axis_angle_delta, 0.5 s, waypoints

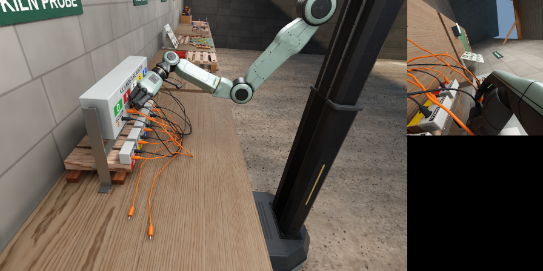R 742 121 216, 59 23 -77, -1 96 28, 10, tips 22 36 129, 24 77 131, 8 53 88, -13 48 79. Base. Camera 490 940 622, -3 -85 -53, -100 0 6

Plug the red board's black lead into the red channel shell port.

position: -1.3 0.9 1.8; rotation: 0.25 0.65 -0.72 2.9; gripper: 0.0; thumb: 0.2 1.5 -0.8; index: 0.3 -1.5 -0.8; middle: 0.0 -0.2 -0.3; ring: 0.0 0.0 -0.3
base: 0.0 0.0 0.0
